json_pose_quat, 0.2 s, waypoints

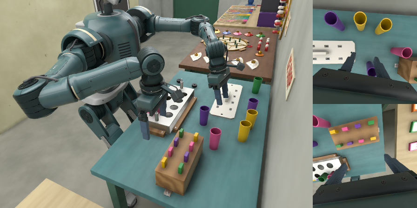R 400 -335 203, 0 1 -100, 1 -100 -1, 110. L 550 -6 130, 26 -5 -96, -20 -98 0, 53. Base. Camera 645 -785 627, -38 73 -57, 90 43 -5
{"right": {"position": [0.400, -0.335, 0.203], "rotation": [0.003, -1.000, -0.004, 0.000], "gripper": 0.110}, "left": {"position": [0.550, -0.006, 0.130], "rotation": [0.013, 0.986, -0.101, 0.134], "gripper": 0.053}, "base": [0.000, 0.000, 0.000]}

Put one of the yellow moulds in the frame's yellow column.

{"right": {"position": [0.400, -0.336, 0.203]}, "left": {"position": [0.606, -0.002, 0.130], "rotation": [0.021, 0.979, -0.120, 0.164]}}
